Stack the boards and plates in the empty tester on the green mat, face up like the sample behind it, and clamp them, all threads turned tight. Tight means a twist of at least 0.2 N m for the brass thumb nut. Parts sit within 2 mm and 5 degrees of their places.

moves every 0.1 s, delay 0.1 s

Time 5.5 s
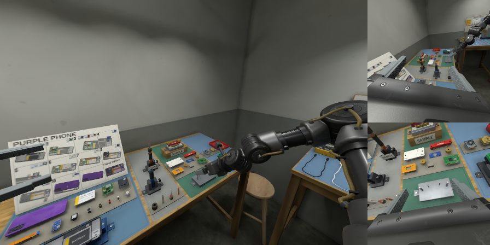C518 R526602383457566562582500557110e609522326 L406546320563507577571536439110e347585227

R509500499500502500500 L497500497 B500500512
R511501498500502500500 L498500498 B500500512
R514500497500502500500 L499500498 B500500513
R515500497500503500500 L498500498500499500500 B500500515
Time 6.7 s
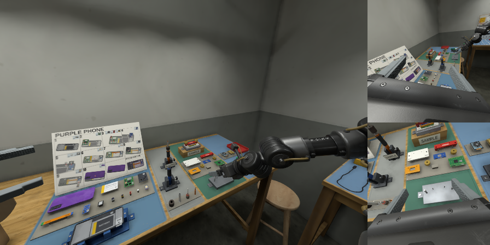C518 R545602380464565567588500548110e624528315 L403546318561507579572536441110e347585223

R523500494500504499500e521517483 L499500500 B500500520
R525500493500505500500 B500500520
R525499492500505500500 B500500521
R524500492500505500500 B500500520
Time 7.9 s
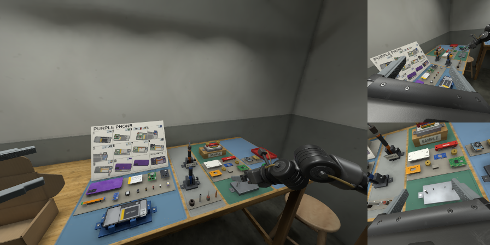C518 R570602371475565571594500533110e642566297 L404546318562507578572535440110e347585223

R517500493500503499500e502515491 L503499502 B500500511
R515501493500503500500e502512489 L502500502500501500500 B500500509
R512499494500503500500e502508492 L502499502 B500500507
R511500494e502508492 L503500502 B500500506
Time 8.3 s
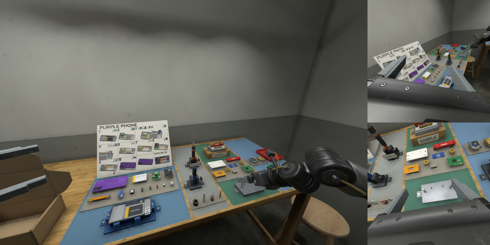C518 R576602368478566572596500529110e643575293 L405546319562507578571536440110e347585224

R509500496500502500500e501506494 L504500503500501500500 B500500505
R508500497 L503500503
R506500497 L503500503
R505500497500501500500 L503501503500501500500
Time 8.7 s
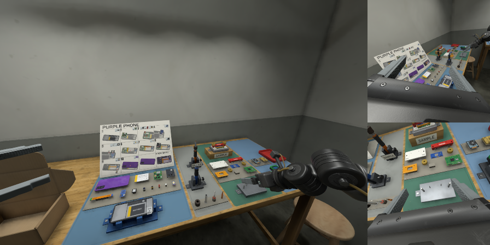C518 R580602366479566573596500527110e643578291 L406546320563507577571536439110e347585226

R505500498 L504500503
hold
hold
hold
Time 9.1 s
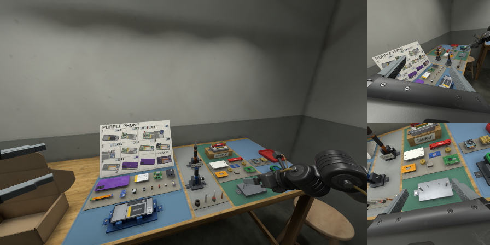C518 R581602366480566573597501526110e643580290 L407546321564507577570536438110e348586227

R494501510e502487505
R488504521e502471511
R480507536
R475509545
R472510552500501500500
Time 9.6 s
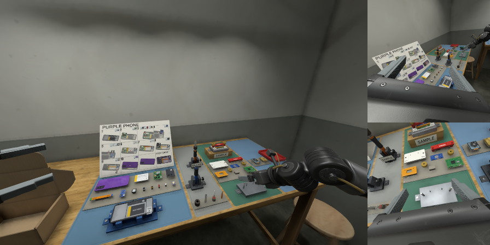C518 R577603373480566573597501526110e643570294 L407546321564507577570536438110e347585227

R472510554
R471510555500500500500e455439552
R470510554500500500500
R470511553
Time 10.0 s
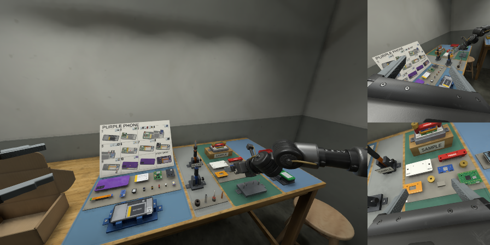C518 R567607393481566572597500525110e632541312 L407546321564507577570536438110e348586227

R471510551
R476508541
R482505529
R491502515
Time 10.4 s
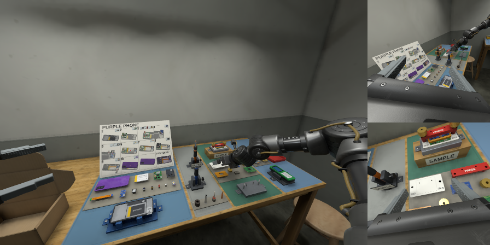C518 R556612411482567572597500525110e613533328 L407546321564507577570535438110e348586227

hold
R500500501500500500500
hold
R500500500
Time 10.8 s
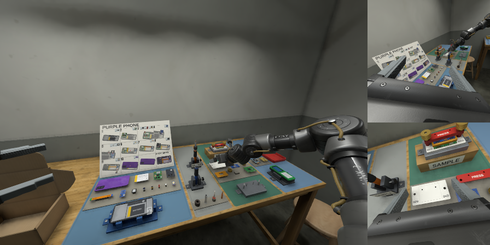C518 R554612415481566572597500525110e609533331 L407546321564507577570536438110e348586227

hold
hold
R499505499
R497511499
R497515499
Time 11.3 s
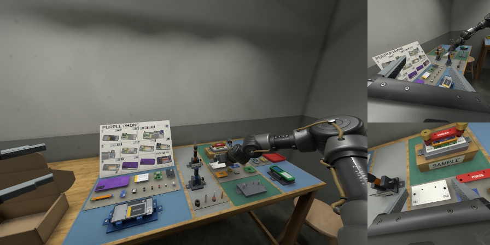C518 R554613415481566572597500525110e609533331 L407546321564507577570536438110e348586227

R499514500
R500509500
hold
hold
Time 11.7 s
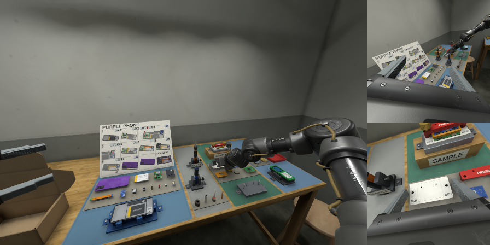C518 R553618415481567572597500525110e608535332 L407546321564507577570536438110e348586227

hold
R500500500500500500486
hold
hold
hold
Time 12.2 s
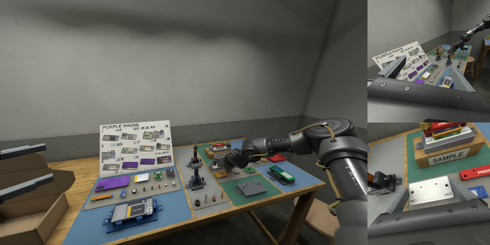C518 R553618415481567572597500525103e608536333 L407546321564507577570536438110e348586227

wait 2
R500490500500500500490
R501479498
R506467490
R514465479
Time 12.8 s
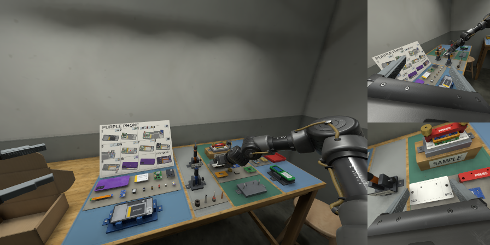C518 R553613415481567572597500525103e608534331 L407546321564507577570535438110e348586227

R524475467
R531489458
R534499453
R533501452
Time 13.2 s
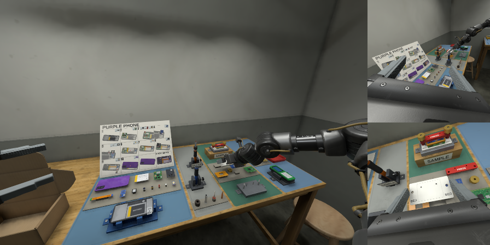C518 R563605402481566572597500525103e621532321 L407546321564507577570536438110e348586227

R533501451
R532501451
R530502453e528603458
R528503458e513598466
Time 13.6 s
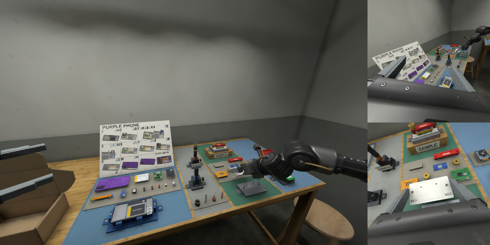C518 R575605384481566572597500525103e639551302 L407546321564507577570536438110e348586227

R524507468e504564473
R517508478e502532479
R508506488
hold
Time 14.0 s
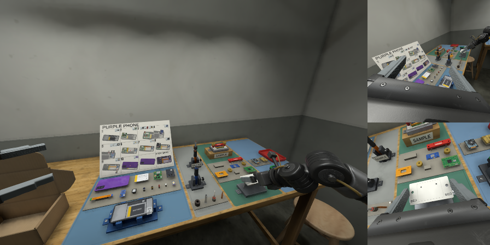C518 R583607372481566572597500525103e643580291 L407546321564507577570536438110e348586227

hold
R501500500
hold
hold
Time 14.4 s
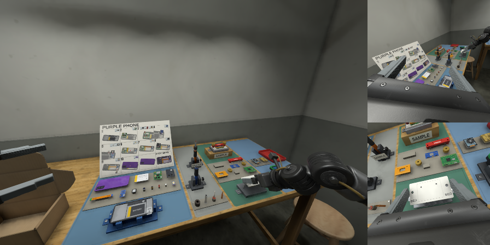C518 R583607371481567572597500525103e643581290 L407546321564507577570536438110e348586227

R500500500
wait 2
R500501500
R500503500e500497499
R499505500500501500500e503496498
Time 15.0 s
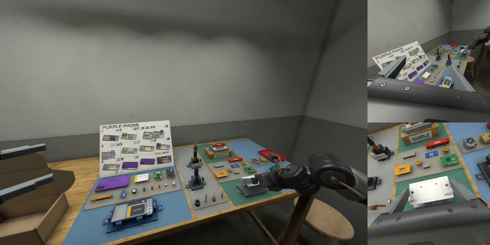C518 R583608372481567572597500525103e643581290 L407546321564507577570536438110e348586227

R500505500e503496497
R500505500e502499497
R500506500e502502496
R500508500
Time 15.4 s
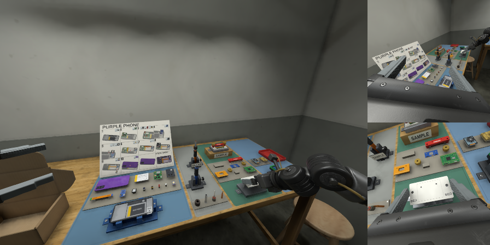C517 R583609372482566573597500524103e644580289 L407546321564507577570536438110e348585228

R500501501500500500500
hold
hold
R500501500499500500500
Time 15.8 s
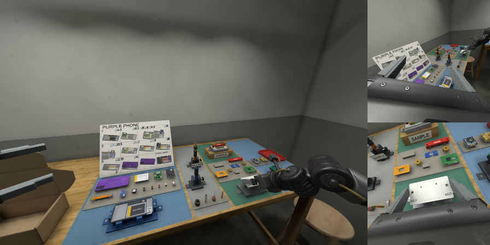C518 R583609372482565573597500524103e644580288 L407546321564507577570536438110e348586227

hold
hold
hold
R500500499
R500499499
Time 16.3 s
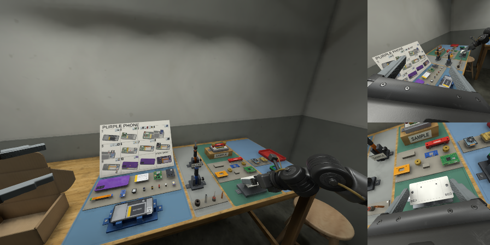C518 R583609372482566573597500524103e644580289 L407546321564507577570536438110e348585227

R500500500
R500502500
R500505500
R500507500
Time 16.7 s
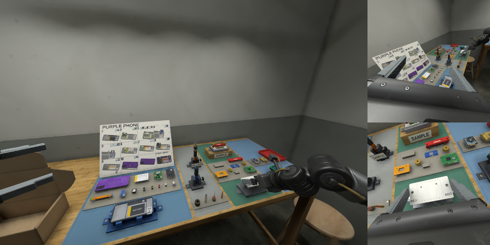C518 R583609372482566573597500524103e644580289 L407546321564507577570536438110e348586227

R500509500
R500501500
hold
hold
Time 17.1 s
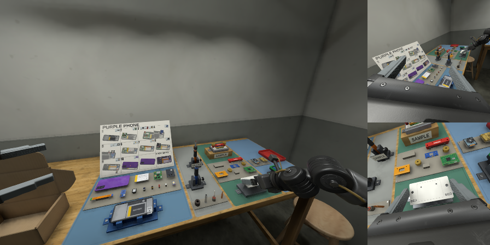C517 R583609372482565573597500524103e644581288 L407546321564507577570536438110e348586228

hold
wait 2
R500500500
hold
hold
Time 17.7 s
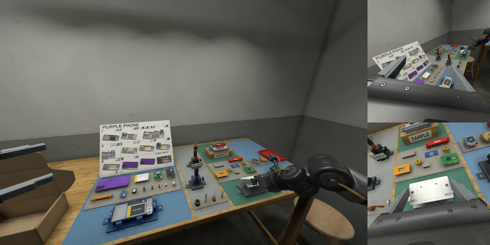C518 R583609372482566573597500524103e644580289 L407546321564507577570536438110e348585227

R500502500
R500504500
R500506500
R500508500
R500501501500500500500
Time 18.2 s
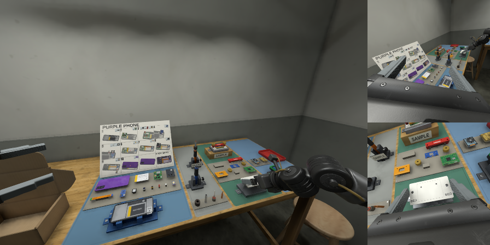C517 R583609372482565574597500524103e644581289 L407546321564507577570536438110e348586228

R500501500499500500500
hold
R500501500
hold
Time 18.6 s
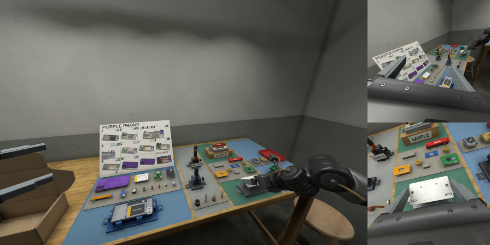C518 R583609372482565573597500524103e644580288 L407546321564507577570536438110e348585227

hold
R500501500499500500500
hold
R501499500
R501500499
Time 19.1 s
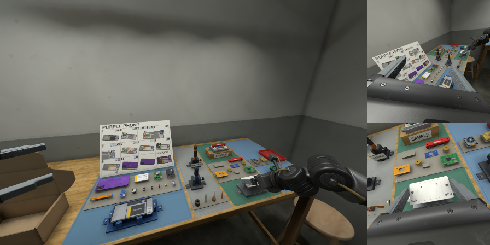C518 R583609372482566573597500524103e644580289 L407546321564507577570536438110e348585227

R501503500
R500505500
R500507500499500500500
R500509500
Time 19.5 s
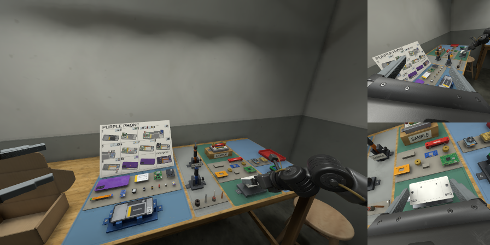C517 R583609372482565573597500524103e644581288 L407546321564507577570536438110e348586228

R500501501499500500500
R500501500
hold
hold
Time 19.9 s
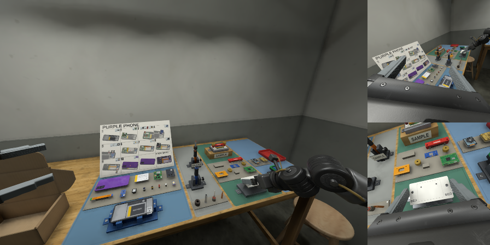C518 R583609372482565573597500524103e644581288 L407546321564507577570536438110e348586227

hold
R500501500
R500501500499500500500
R500500499
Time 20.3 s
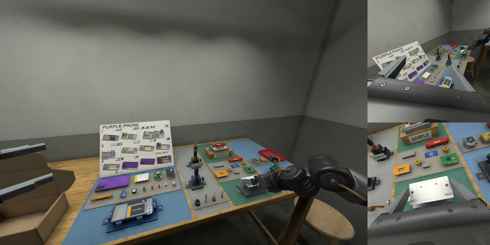C518 R583609372482566573597500524103e644581288 L407546321564507577570536438110e348585227

R499500499e502493500
R499502499e502493498
R499504500e503495497
R500506500
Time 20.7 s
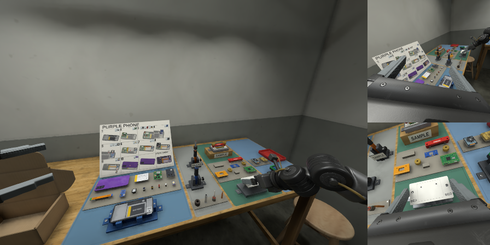C518 R583609372482566573597500524103e644578288 L407546321564507577570536438110e348585227

R500508500
R500501501500500500500
R500501500499500500500
hold
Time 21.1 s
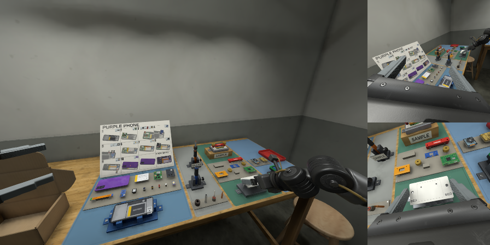C517 R583609372482565574597500524103e644579288 L407546321564507577570536438110e348586228

hold
hold
hold
R500501500499500500500
R499500500
